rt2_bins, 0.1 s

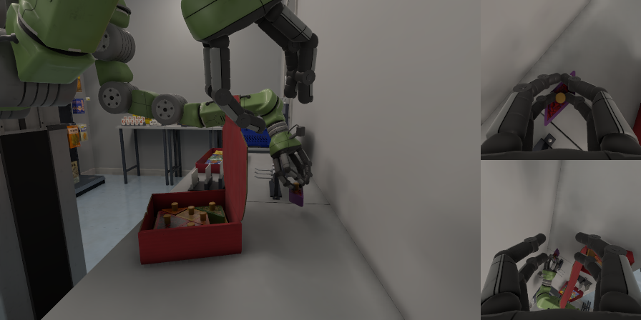R 631 -267 1080, 37 38 -85, -80 -34 -50, 46, tips 18 -31 146, 18 31 147, -18 31 147, -18 -31 147. L 682 139 858, 42 -35 -84, -71 -71 -6, 0, tips 18 6 146, 18 -7 146, -18 -14 147, -18 13 147. Base. Camera 654 -579 1083, -19 96 -23, 98 20 1

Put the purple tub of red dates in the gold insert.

0 128 128 128 128 128 128 163 128 128 128 128 128 128 128 128 128 128 128 128 123 130 139 134 126 133 255 128 128 128 128 128 128 128 128 128 128 128 128 128 128 128
